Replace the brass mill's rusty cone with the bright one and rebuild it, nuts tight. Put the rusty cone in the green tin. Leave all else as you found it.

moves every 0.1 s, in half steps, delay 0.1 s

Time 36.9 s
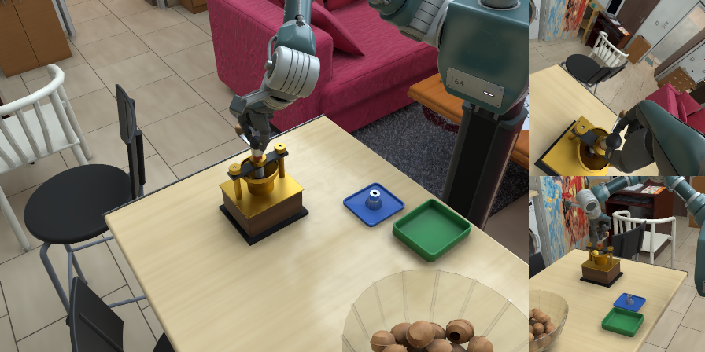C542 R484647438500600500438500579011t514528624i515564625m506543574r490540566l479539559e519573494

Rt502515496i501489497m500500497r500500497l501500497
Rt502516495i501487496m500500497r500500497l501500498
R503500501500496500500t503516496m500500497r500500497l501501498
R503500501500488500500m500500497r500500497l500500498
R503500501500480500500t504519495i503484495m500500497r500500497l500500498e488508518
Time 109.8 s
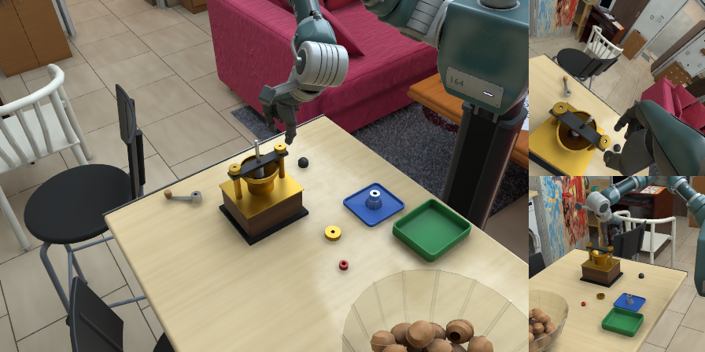C542 R497648445500600500442500582022t515522625i515572625m506544574r490540566l478539560e513578503

R501510502
hold
hold
hold
R504502500t500503500i500498500
R504508500t501511498i501490498m500500498r500500498l501500499
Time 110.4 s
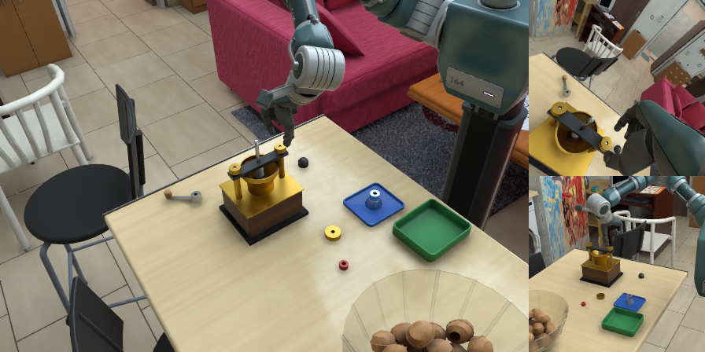C542 R496650446500600500442500582022t515522625i515572625m506544574r490540566l478539560e513579503

R504510500t500503500i500498500m500499500r500500499l501500500
R504510500t500498500r500500501
R504510500m500500501r500500501
R503512501
R502510499
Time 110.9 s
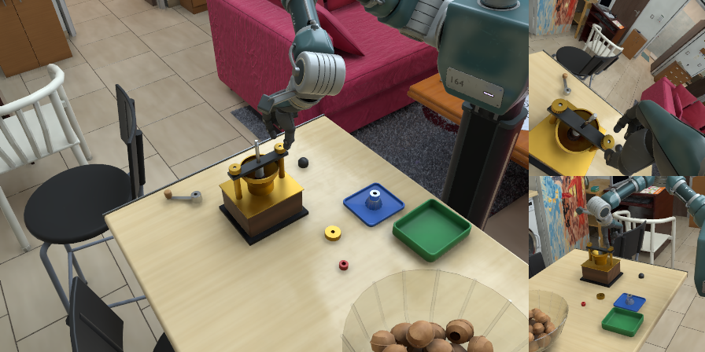C542 R497653446500600500442500582018t515524624i516569625m506543574r490540566l479539560e512580503

R504510498
R504510498
R504512500
R503510501t500504500i500496500
R503508501t500505500
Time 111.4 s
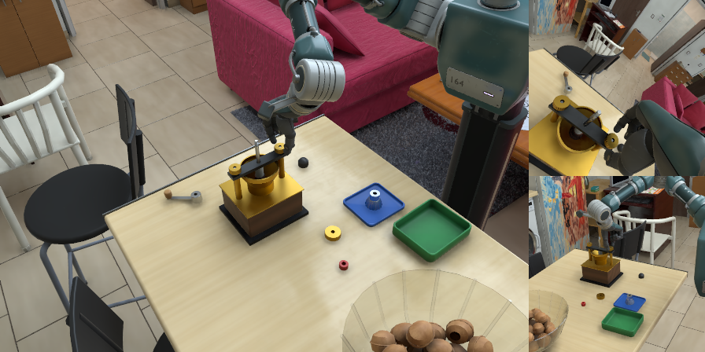C542 R497656446500600500442500582018t515523624i516570625m506543574r490540566l479539560e511582502

R503506501t500505500i500495500
Rt500504500i500495500
Rt500502499i500497499
Rt501513496i502487496m500500498r500500498l500500498
Rt502524492i503477491m500500497r500500497l500500497
R504498498t503528490i504473489m500500497r500500497
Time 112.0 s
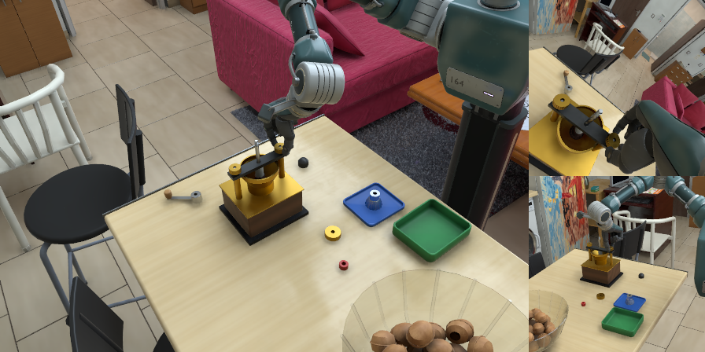C542 R497657446500600500442500582011t515528624i516564625m506544574r490540566l479539559e511583502

R504498498500494500500m500500497r500500497l501500497
R504498498500486500500t503528489i504473488m500500497r500500497
R502498499498478501500m500500497r500500497l501501498
R502498499500470500500t505527489m500500497r500500497l500500498e502492514
R503498501500460500500
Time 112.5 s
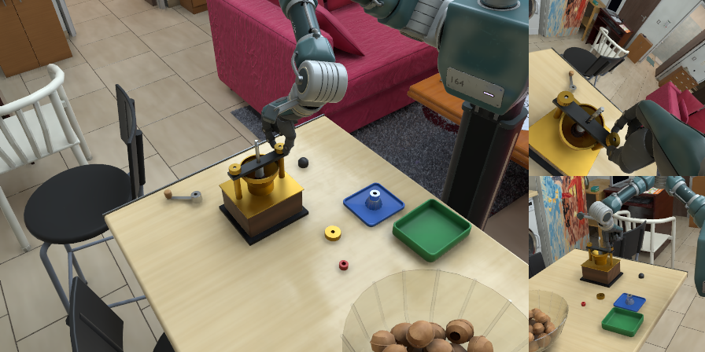C542 R497657446500600500435500576008t514530624i518563625m506544569r490540561l479539555e511582503

R503498501500452500500t505527489m500500497r500501497l500500498
R501498502500440500500
R500498500500428500500m500500497e496502559
R500500500500414500500i503474489m500501498r500501499l500501499
R500500500500404500500e483542595
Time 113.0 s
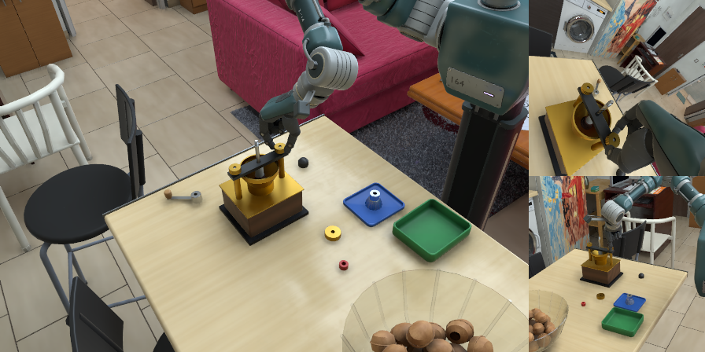C542 R497657446501600500407500536008t517530624i517563625m506544565r490541557l479540552e510581514

R500500500499400498500
R500500500499398498500m500501499r499501499l500501499
R500500500500396500500e506546598
R502500499500398500500
R502500499499404498500
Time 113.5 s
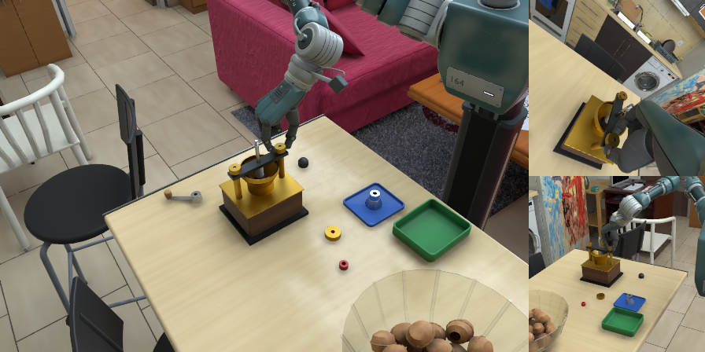C542 R497657446500600501414501449009t519530624i516562625m506545563r490542556l478541551e508593539

R502500499499412498500t498527489r500501500e508534547
R502500499497426499500t499515495i502485495
R501500497497444499500t500501500i500498500r500499500
R501500497499462498500t500499500i500501500r500499500
Rt499499500i500502500
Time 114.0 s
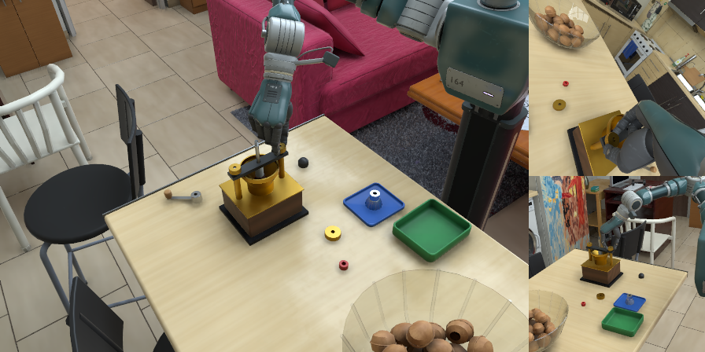C542 R496657446499600500470500405010t520529624i515563625m506545563r490542556l478541551e510601550

Rt499499500
R504500500499500498500t499498500i500503500
Rt499497500
hold
R504498500500508500500t498496500i500504500m500499504r500500503l500500502
